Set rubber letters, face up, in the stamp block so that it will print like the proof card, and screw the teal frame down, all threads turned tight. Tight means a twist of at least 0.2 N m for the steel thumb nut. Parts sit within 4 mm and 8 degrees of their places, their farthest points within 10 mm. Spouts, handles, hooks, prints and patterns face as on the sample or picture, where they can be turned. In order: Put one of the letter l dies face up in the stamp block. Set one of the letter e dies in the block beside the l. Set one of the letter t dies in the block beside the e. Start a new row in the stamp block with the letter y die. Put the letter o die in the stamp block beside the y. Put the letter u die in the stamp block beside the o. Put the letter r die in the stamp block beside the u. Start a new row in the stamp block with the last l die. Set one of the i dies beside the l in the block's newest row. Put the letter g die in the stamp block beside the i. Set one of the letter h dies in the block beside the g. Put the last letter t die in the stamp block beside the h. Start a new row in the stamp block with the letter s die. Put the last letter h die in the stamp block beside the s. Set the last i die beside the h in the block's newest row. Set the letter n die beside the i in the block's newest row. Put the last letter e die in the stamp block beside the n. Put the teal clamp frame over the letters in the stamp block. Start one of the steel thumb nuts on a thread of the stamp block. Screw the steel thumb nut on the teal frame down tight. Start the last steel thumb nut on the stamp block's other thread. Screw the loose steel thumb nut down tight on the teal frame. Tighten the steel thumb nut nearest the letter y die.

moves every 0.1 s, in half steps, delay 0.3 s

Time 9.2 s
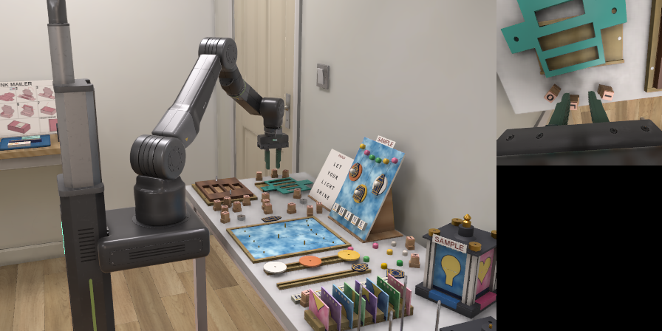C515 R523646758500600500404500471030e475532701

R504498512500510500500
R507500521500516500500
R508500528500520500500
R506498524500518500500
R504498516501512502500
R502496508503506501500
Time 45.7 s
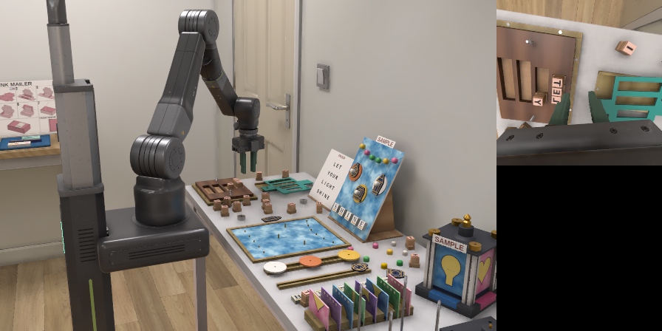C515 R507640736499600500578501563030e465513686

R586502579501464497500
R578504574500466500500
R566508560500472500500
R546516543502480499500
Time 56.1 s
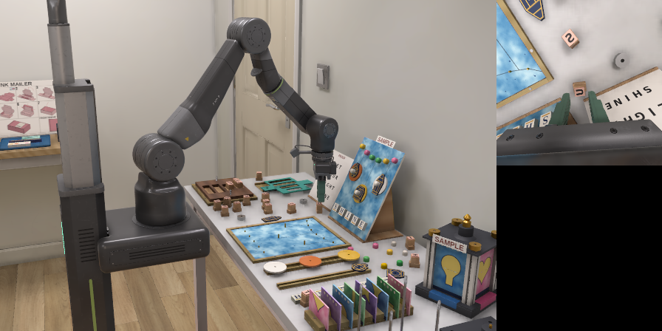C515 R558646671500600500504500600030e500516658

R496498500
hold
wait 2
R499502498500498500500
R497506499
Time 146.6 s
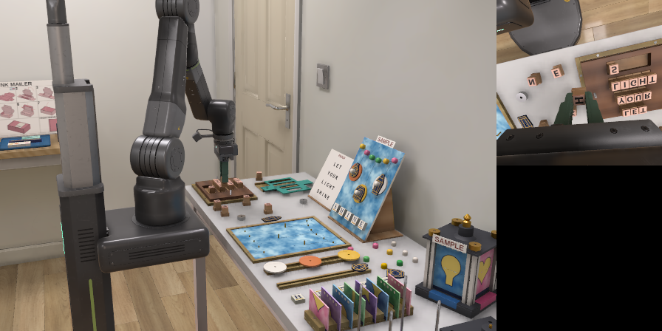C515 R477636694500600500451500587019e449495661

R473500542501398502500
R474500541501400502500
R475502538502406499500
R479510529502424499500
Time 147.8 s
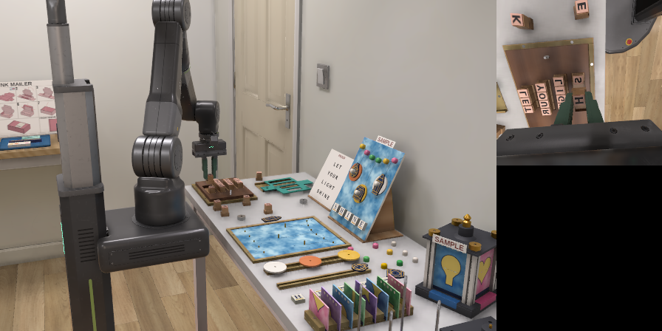C515 R466640711499600500406500465019e444500672

R500510500
R502518499
R501526497
R501528497
R501524497
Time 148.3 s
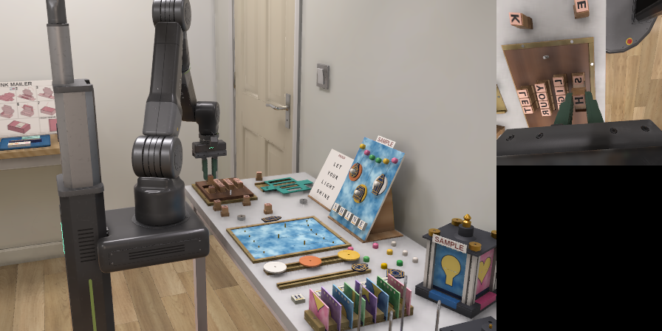C515 R466642712499600500406500465019e444501675

R501518497
R500514496
R502510495
R502508495
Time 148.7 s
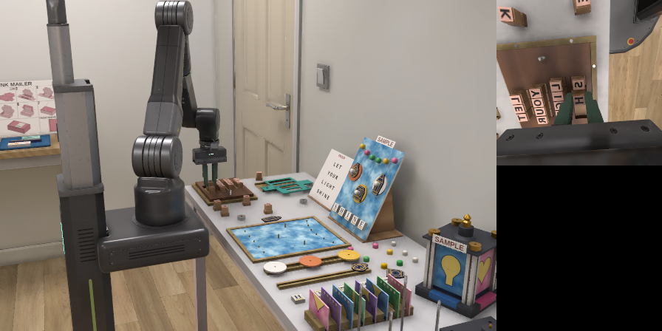C515 R466647711499600500406500466019e445504680

R500506496
hold
R501502497
R501502497500500500500
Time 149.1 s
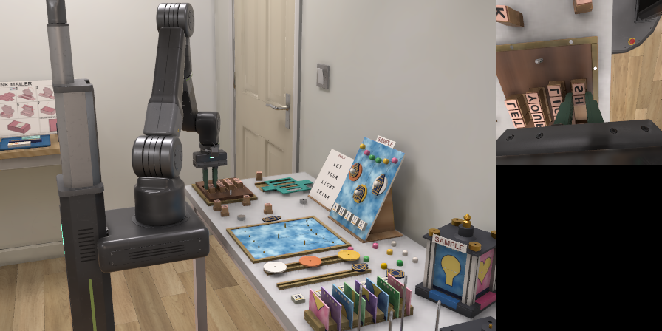C515 R466650711499600500406500466019e445506682

hold
hold
R501502497500500500510
R501502497500500500505
hold
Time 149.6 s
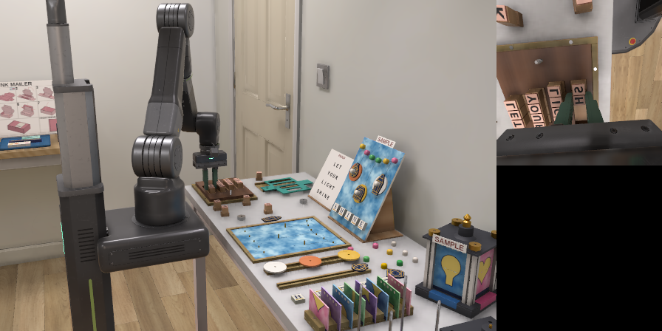C515 R466650711500600500406500466019e445506682

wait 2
R499500498
R499496498
R499490498
R501480497
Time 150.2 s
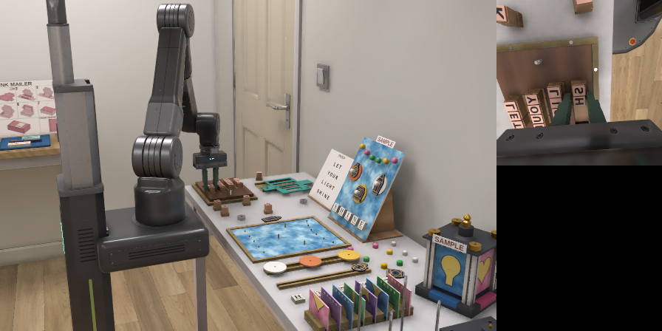C515 R466650711500600500406500466024e446506682

R501470497
R507464505500502500506
R517464518500504500500
R536474537500508500500
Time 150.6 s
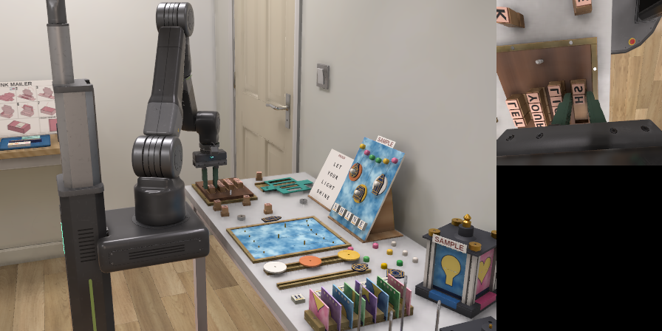C515 R466646711500600500406500465024e445503678

R560484561500514500500
R577494579500518500500
R584498589500520500500
R588500591500520500500
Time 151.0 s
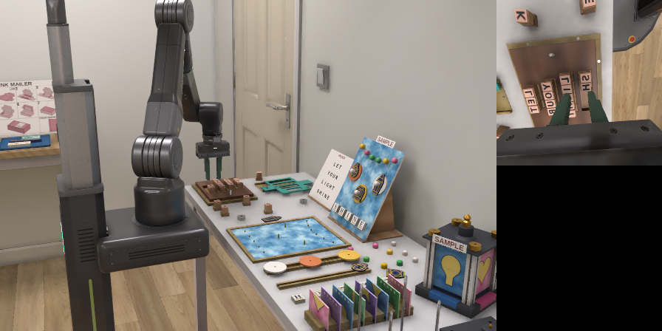C515 R474640719500600500404500472030e448503677

R590500592500520500500
R587502590502520499500
R583504587501520497500
R568508572501516497500
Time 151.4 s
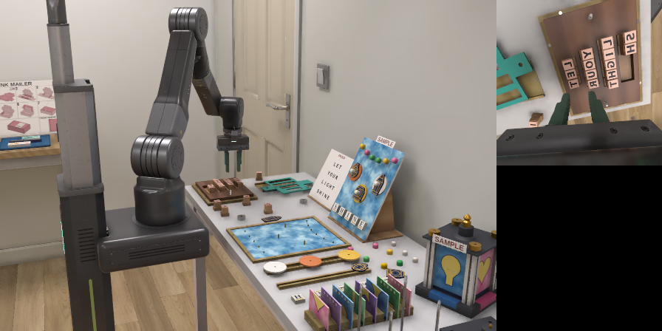C515 R490640737499600500401499485030e459513688

R551516552502512499500
R528520531
R510518510500502500500
R500510500
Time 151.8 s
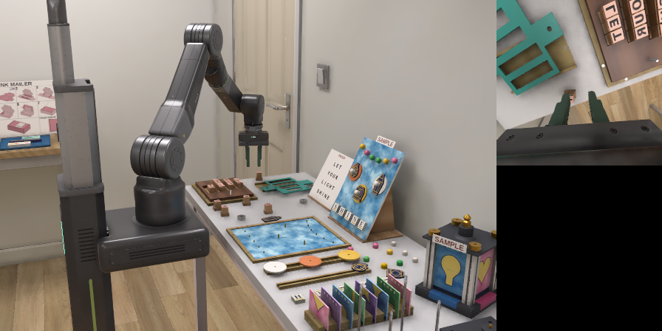C515 R507642755500600500400500498030e467524698

R499502498
hold
hold
hold
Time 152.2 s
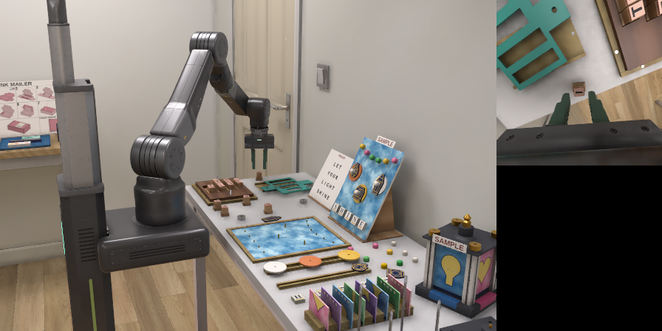C515 R510646758500600500400500500030e468527700

hold
R498496496
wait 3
R500502496
R499504494
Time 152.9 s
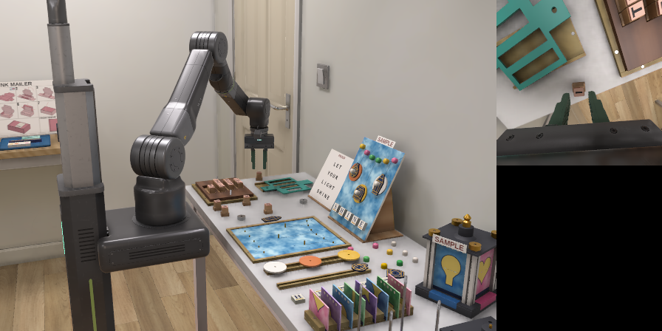C515 R510645758500600500400500500030e468527700

R498510492
R498516492502498499500
R499522494
R500522496
R499516498
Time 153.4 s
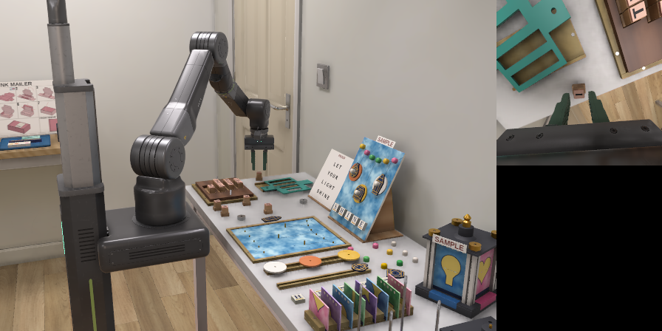C515 R510647757500600500400500500030e469528700

R499510498
hold
hold
R499498498500500500470
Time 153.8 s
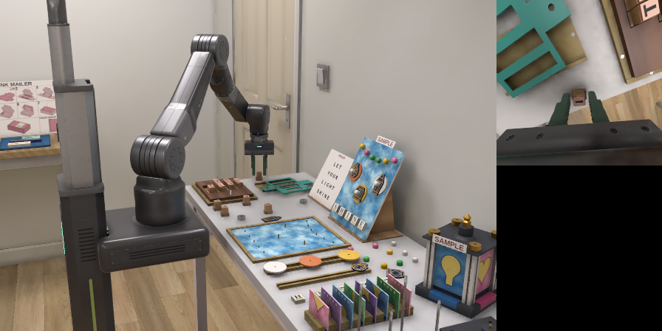C515 R510652756500600500400500499030e469530702

hold
hold
hold
hold
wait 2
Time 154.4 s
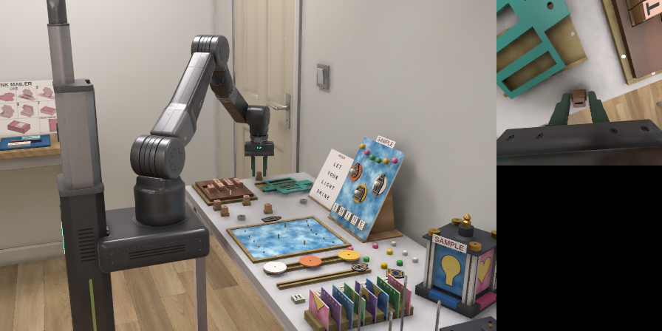C515 R510652756500600500400500499020e469530702

hold
R499488498
R499476498
R499460498
R498446496500502500500
R491440491500514500500
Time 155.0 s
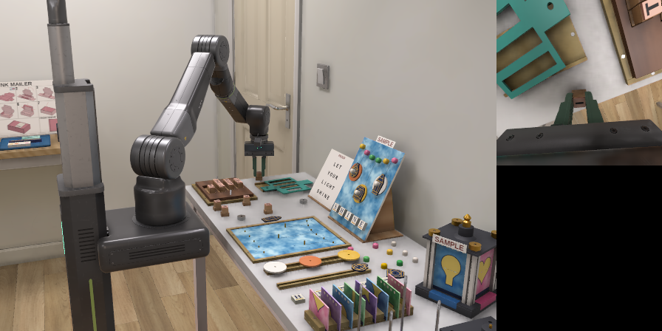C515 R510651756500600500400500499019e469529701

R482446483500530500500
R468464470500552500500
R458480459500574500500
R450490454500588500500
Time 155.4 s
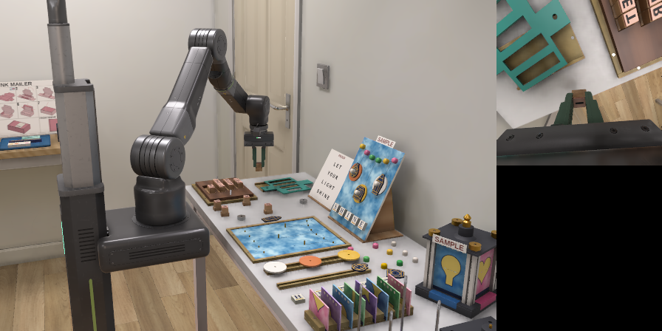C515 R508640755500600500400500507019e466521696

R445496452500594500500
R443498449501598502500
R443498449501598502500
R445498448498598501500
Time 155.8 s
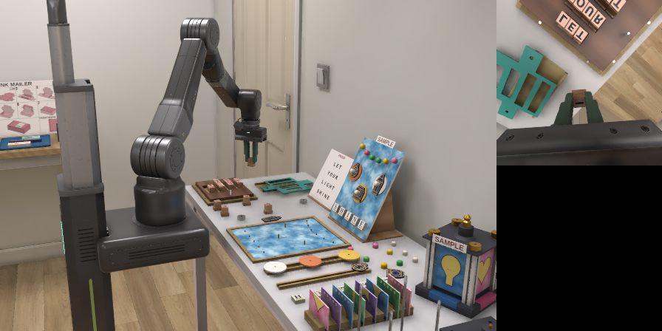C515 R497636745501600500426500567019e460514689

R444498451498598501500
R444498451500598500500
R445498448500598500500
R445498448500598500500
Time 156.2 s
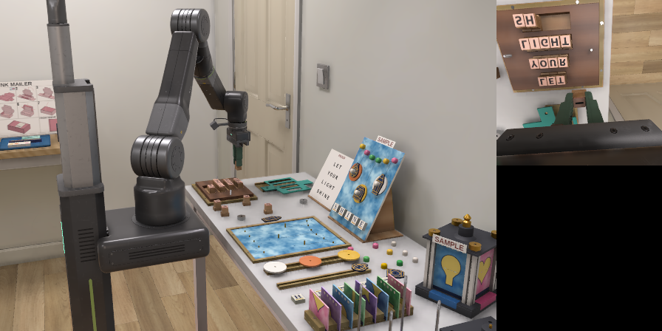C515 R485636735500600500491500600019e454507683

R444498451500598500500
R448502453501594502500
R451504456501588502500
R463510465500568500500
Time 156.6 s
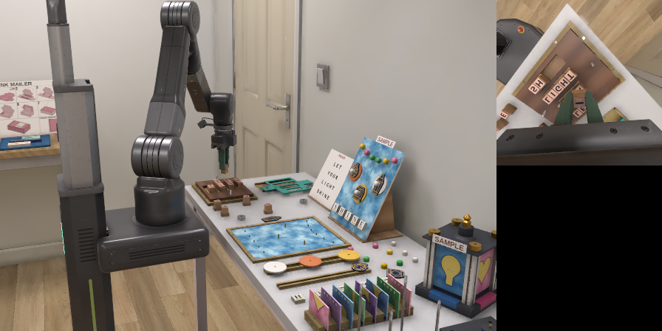C515 R473636724500600500561500579019e447502676

R475516475500546500500
R488516486498526501500
R497512495
R499508498
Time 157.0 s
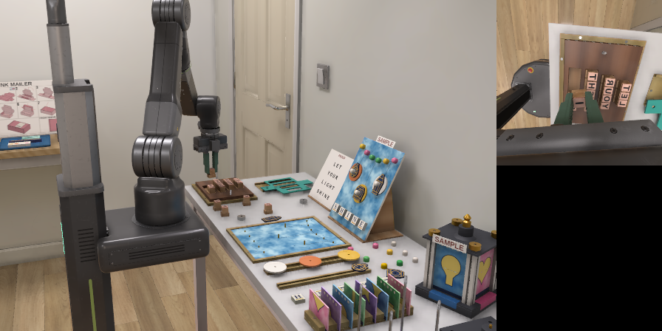C515 R465638717500600500591500542019e443500673

hold
hold
hold
hold
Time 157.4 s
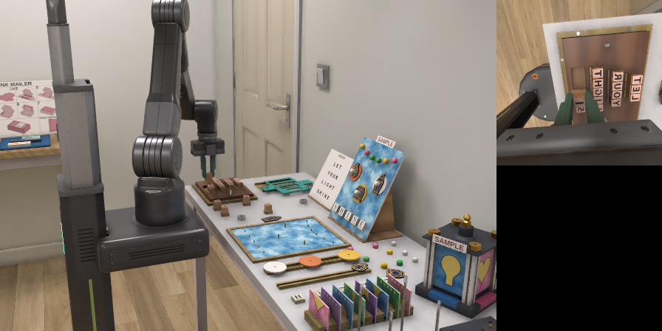C515 R464640716500600499594500535019e443501675

hold
R502498499
hold
R502500499
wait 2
R499504498
R499508498502502499500
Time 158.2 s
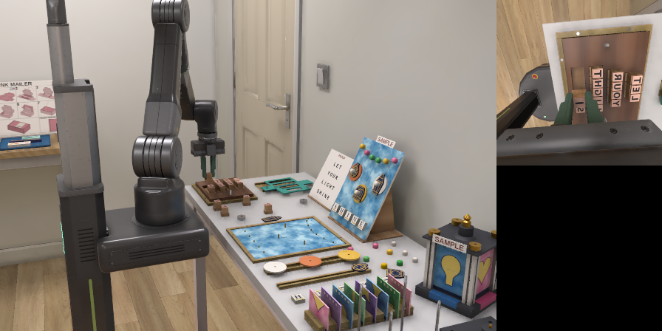C515 R464640716500600499594500535019e443501675

R501518497
R501524497
R501526497
R501524497
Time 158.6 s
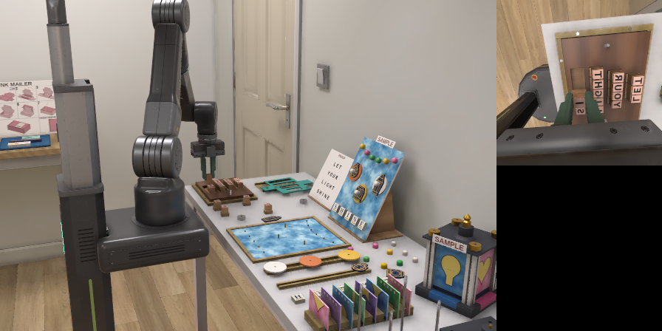C515 R464643716500600500594500534019e443502677

R501520497
R501514497
R500510496
R502508495
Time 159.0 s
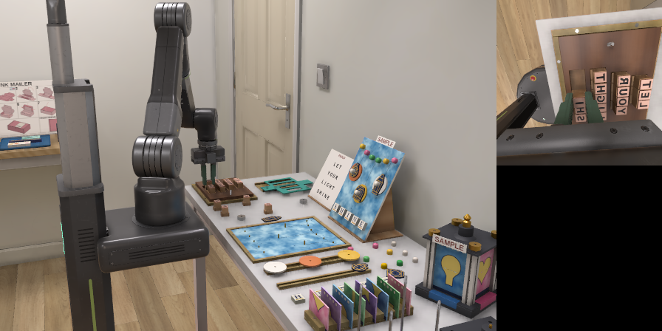C515 R464648716500600500594500534019e444506682

hold
R501502497
hold
hold
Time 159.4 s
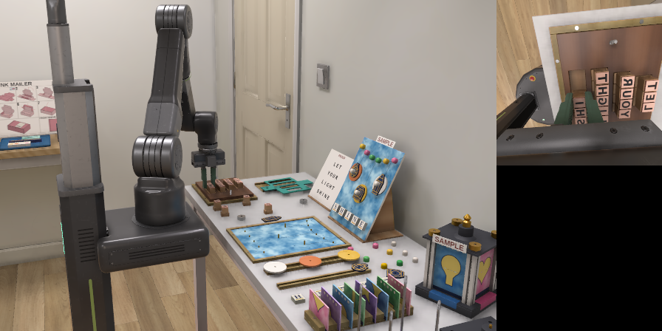C515 R465650715500600500594500534019e444507683

R499502498500500500510
R499502498500500500505
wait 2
R501498497
hold
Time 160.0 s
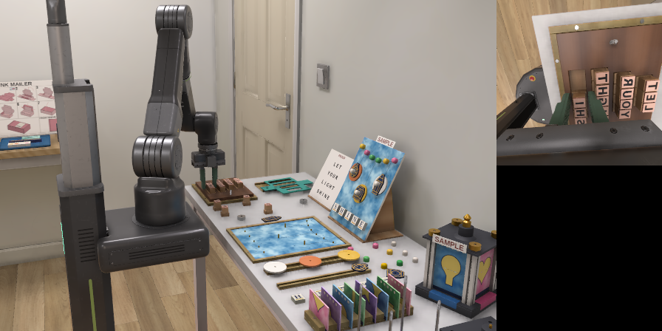C515 R464650715500600500594500534024e444507684

R501496497
R500492500
R500484500
R499474498
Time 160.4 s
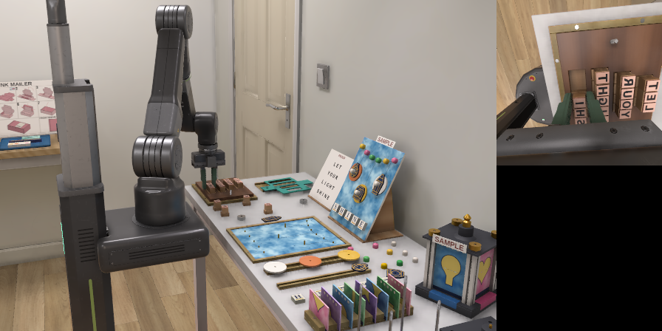C515 R465650715500600500594500534024e444507684

R502468492
R505464484
R511470462500502500506
R519480438500504500500
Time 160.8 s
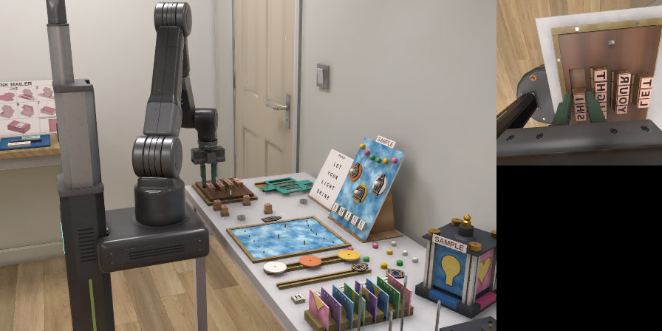C515 R465644714500600500594500534024e444504679

R527490415500506500500
R533496396500508500500
R534498386500508500500
R535500384500508500500
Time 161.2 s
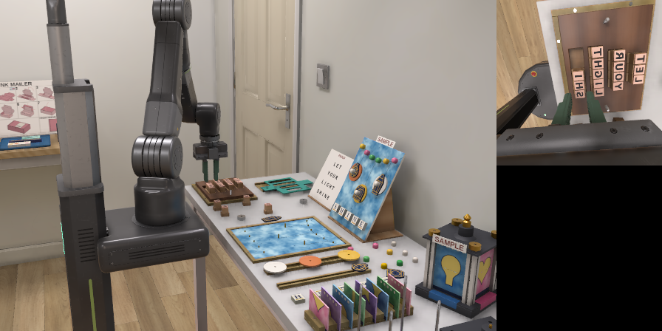C515 R469640702500600500595500532030e446498669

R533502389500508500500
R531506397498506501500
R527512415497506499500
R519518442
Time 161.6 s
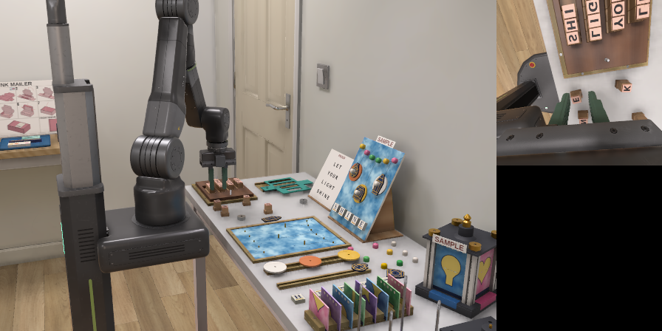C515 R477641675499600501597500525030e451495658

R510520468
R504518486
R503510496
hold
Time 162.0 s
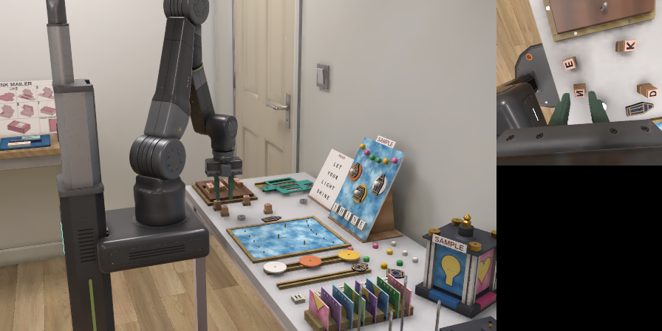C515 R481645664500600500597500523030e458496658

R499500498
hold
R500500500
hold
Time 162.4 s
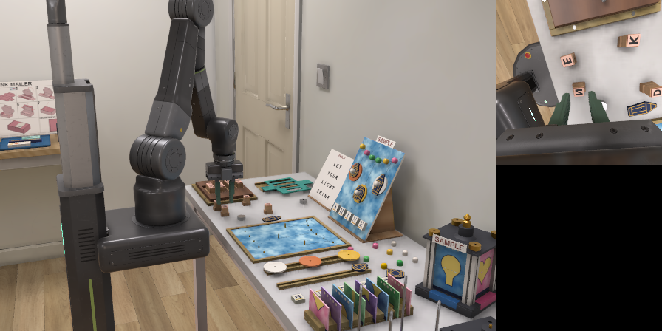C515 R481646664500600500597500523030e459497660

hold
R500500500
hold
R500500500
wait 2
R500502500
R500508500500502500500
R499514498
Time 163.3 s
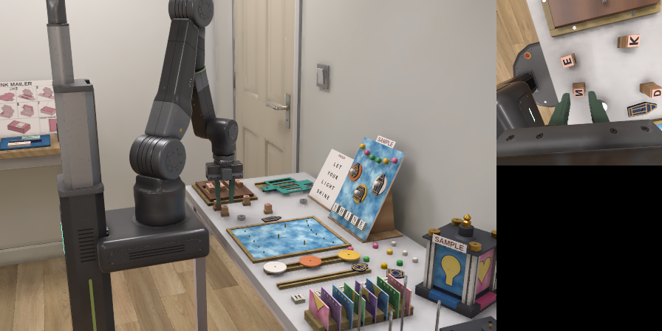C515 R481646664500600500597500523030e459497660

R499520498
R500522500
R499520498
R499514498
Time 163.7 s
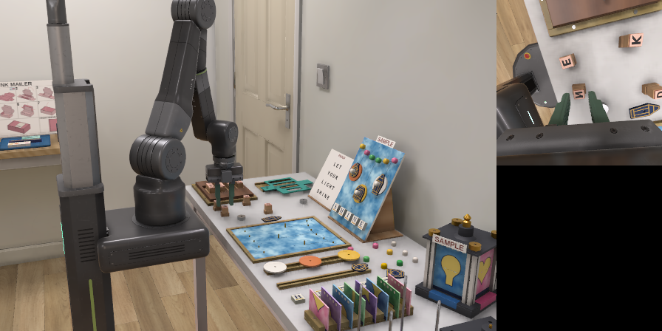C515 R481649664500600500598500522030e462499665

R499508498
R499504498
hold
hold
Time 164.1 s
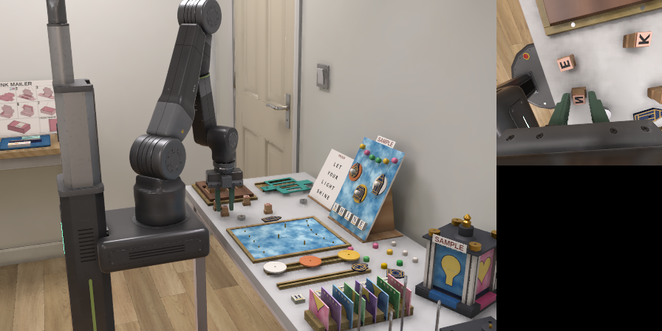C515 R481652664500600500598500522030e465502669

R500498500500500500470
hold
hold
hold
R501500497
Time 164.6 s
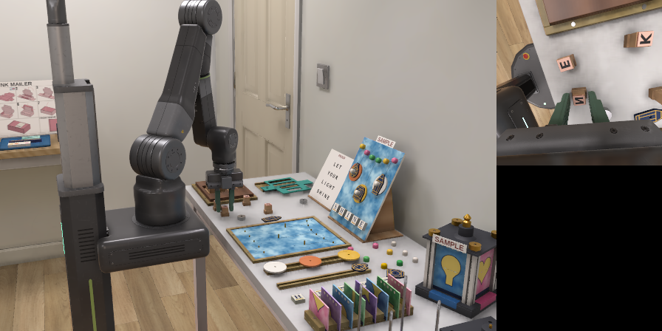C515 R481652664500600500598500522020e465503670

hold
hold
hold
hold
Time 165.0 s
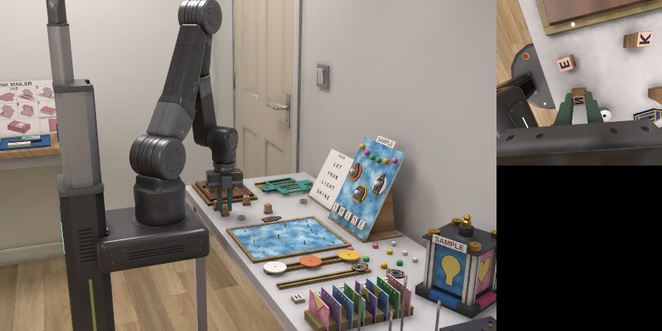C515 R481652664500600500598500522019e465503669

hold
R499500498
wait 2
R499492498
R499480498
R499460498
R498444501500498500500
R497440506500486500500
R493448517500468500500
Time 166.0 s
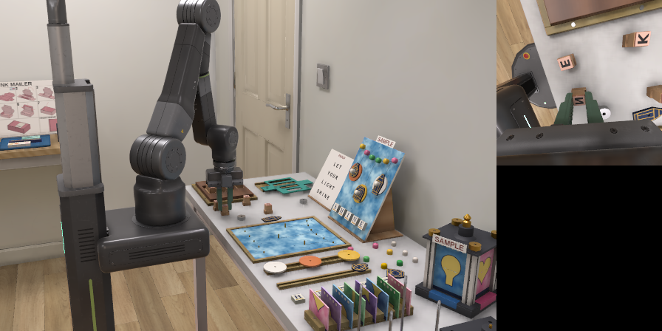C515 R481649664500600500598500522019e461499663

R490466532500444500500
R486482546501424502500
R484492554501410502500
R483498557500402500500
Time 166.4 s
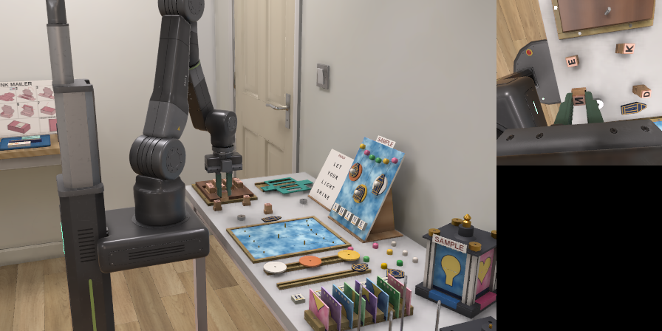C515 R480637667500600500592500539019e451492650

R481500558500400500500
R481500558501400502500
R481500558501400502500
R481500558502400499500
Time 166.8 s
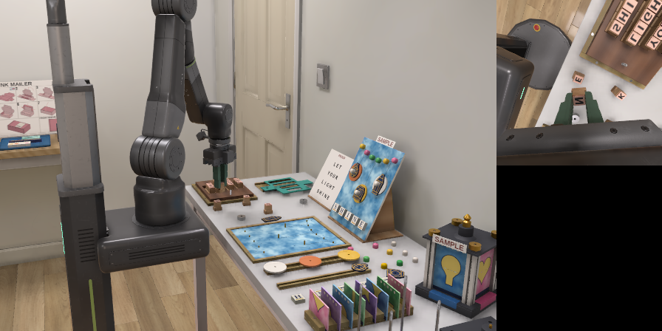C515 R475636680500600500537500593019e448493654

R481498558502400499500
R481498558501400502500
R483498557501400502500
R483500557500400500500
